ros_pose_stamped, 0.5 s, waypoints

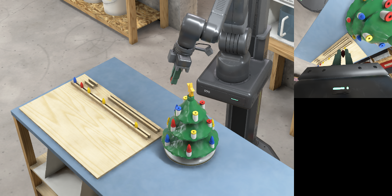R 488 -71 233, 16 -24 -96, 82 57 0, 12. Base. Camera 1756 582 1298, -67 -41 -63, -49 87 -4
pose: {position: {x: 0.4882, y: -0.0714, z: 0.2335}, orientation: {x: 0.459, y: 0.877, z: -0.068, w: 0.127}}
gripper: {position: 0.0118}
base: {forward: 0.0000, left: 0.0000, turn_left: 0.000}

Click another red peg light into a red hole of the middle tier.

pose: {position: {x: 0.5076, y: 0.0739, z: 0.2451}, orientation: {x: 0.540, y: 0.826, z: -0.089, w: 0.135}}
gripper: {position: 0.0000}
